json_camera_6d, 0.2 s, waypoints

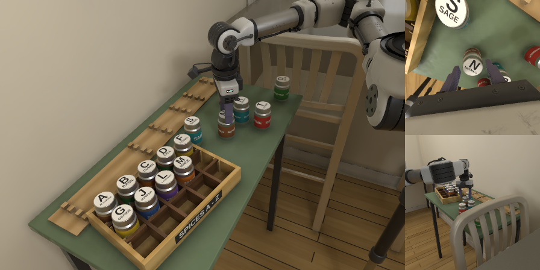R 69 -64 878, 7 77 63, -15 -62 77, 58. Base. Camera 585, -7 -78 -62
{"arm": {"position": [0.069, -0.064, 0.878], "rotation": [-0.986, 0.151, -0.071, -0.150, -0.618, 0.772], "gripper": 0.058}, "base": [0.000, 0.000, 0.000]}

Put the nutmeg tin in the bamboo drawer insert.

{"arm": {"position": [0.069, -0.057, 0.883], "rotation": [-0.986, 0.150, -0.072, -0.151, -0.617, 0.772], "gripper": 0.034}, "base": [0.000, 0.000, 0.000]}
